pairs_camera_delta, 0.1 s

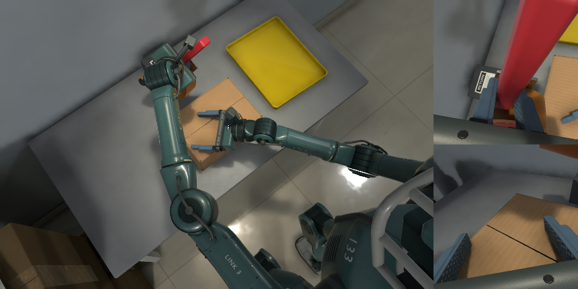R -55 -42 1108, -91 -2 41, 16 -94 31, 96. L -92 -227 990, 15 -38 91, 62 75 21, 22. Base. Camera 1906, -1 -32 -95

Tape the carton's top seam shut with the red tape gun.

R: position x=+4 y=+6 z=+21 rotation rx=-0.3 ry=+3.2 rz=-1.1 | L: position x=+19 y=-18 z=-4 rotation rx=+2.2 ry=+4.2 rz=-8.8 grip=-21
